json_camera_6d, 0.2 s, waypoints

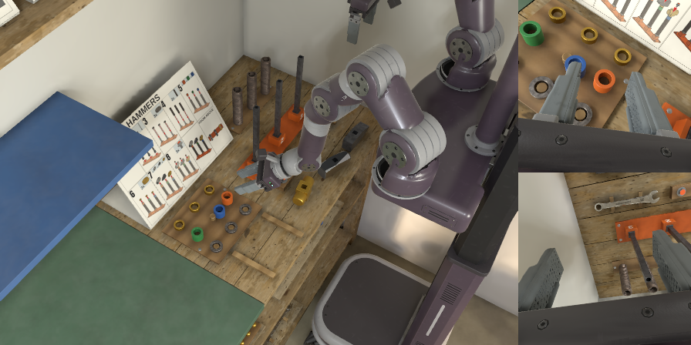R 287 -407 1673, -1 62 78, -53 66 -53, 94. L -50 26 1675, -81 30 50, 9 -78 62, 48. Base. Camera 1452, 1 -62 -79
{"right": {"position": [0.287, -0.407, 1.673], "rotation": [0.850, 0.417, -0.323, -0.527, 0.664, -0.531], "gripper": 0.094}, "left": {"position": [-0.050, 0.026, 1.675], "rotation": [-0.580, -0.547, -0.604, 0.093, -0.781, 0.618], "gripper": 0.048}, "base": [0.000, 0.000, 0.000]}

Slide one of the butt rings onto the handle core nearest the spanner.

{"right": {"position": [0.287, -0.407, 1.672], "rotation": [0.850, 0.418, -0.322, -0.527, 0.665, -0.529], "gripper": 0.094}, "left": {"position": [-0.082, 0.067, 1.640], "rotation": [-0.590, -0.448, -0.671, -0.109, -0.780, 0.616], "gripper": 0.048}, "base": [0.000, 0.000, 0.000]}
